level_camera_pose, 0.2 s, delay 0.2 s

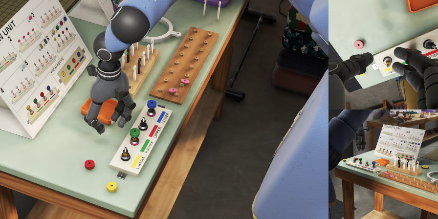R -89 1080 1067, -1 100 0, 76 1 65, 35, tips 0 -30 177, 15 28 178, -15 28 178. Base. Camera 2071, 4 69 72, 100 -6 0
R478770517499600500576501565035t500500500i500500500m500500500 B500500500

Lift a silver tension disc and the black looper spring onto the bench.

R495770534500600500598500521036
